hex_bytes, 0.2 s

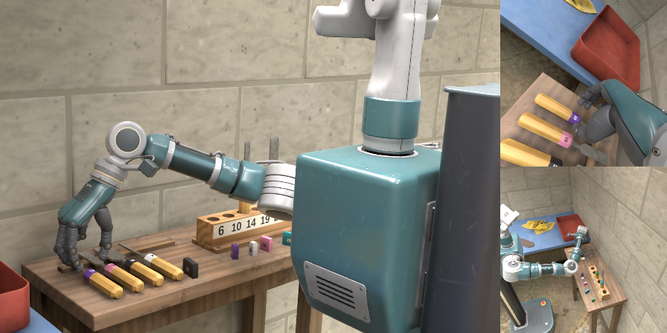R -266 452 1104, 8 99 7, -73 10 -67, 36, tips 15 21 124, 23 72 126, 6 72 125, -10 40 66, -21 39 59. Base. Camera 502, 1 24 97, 100 -5 0

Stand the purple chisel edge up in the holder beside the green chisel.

80B81E8DC8008008009FC800800800800800800800800800800800800800800800800800800
